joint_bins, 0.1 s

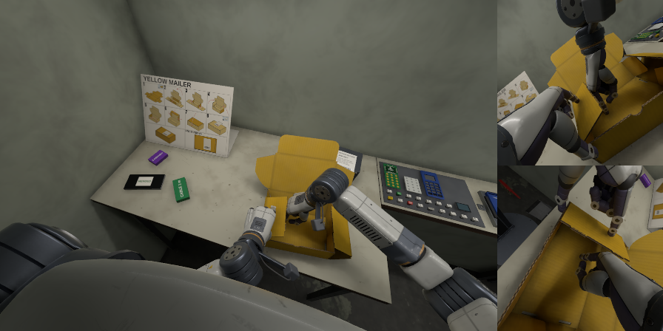R joints 37 27 -61 103 51 -86 -26, 418 -74 896, -2 -40 -92, 5 92 -40, 0, tips 33 78 95, 32 117 119, 5 40 64, -10 37 58, -22 37 55. L joints -16 15 -49 131 -43 -68 52, 355 35 946, 34 -7 -94, -94 0 -34, 67, tips 15 11 122, 16 -98 126, 6 -44 74, -10 -40 66, -21 -39 60. Torso joints 829. Head 18 52. Camera 119 23 1534, 59 19 -79, 31 -95 0

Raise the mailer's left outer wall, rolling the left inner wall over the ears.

128 128 128 128 128 128 128 0 128 128 128 128 125 129 128 128 128 128 128 128 128 128 128 128 128 128 128 128 128 128 166 128 128 128 128 128 128 128 128 128 128 128 128 128 128 128 128 128 128
